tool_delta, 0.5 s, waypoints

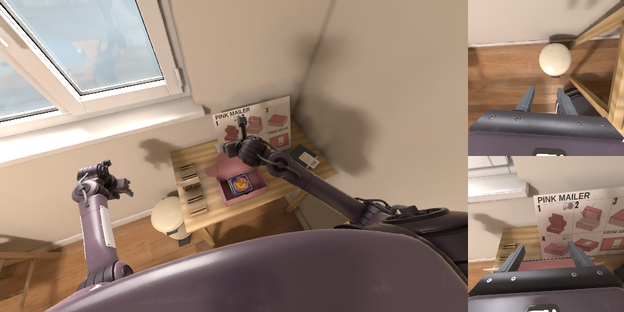R -1 516 428, -27 64 71, 93 0 36, 87. L -490 709 281, -6 100 5, 97 5 23, 45. Base. Head -14 55. Camera 792, 0 82 57, 100 0 0

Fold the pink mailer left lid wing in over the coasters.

R501500500 L593550463508534510500 B500500500
